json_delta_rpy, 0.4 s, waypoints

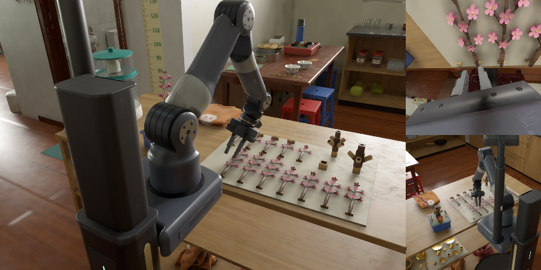R 397 -6 851, -44 27 -86, 2 -95 -31, 25. Base. Camera -543 -474 1449, 76 48 -44, 52 -85 -3

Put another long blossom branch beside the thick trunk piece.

{"arm": {"position": {"x": -15.0, "y": 9.1, "z": -60.0}, "rotation": {"roll": -0.4, "pitch": 0.4, "yaw": 0.0}}, "base": {"forward": 0.1, "left": 0.1, "turn_left": 0.0}}
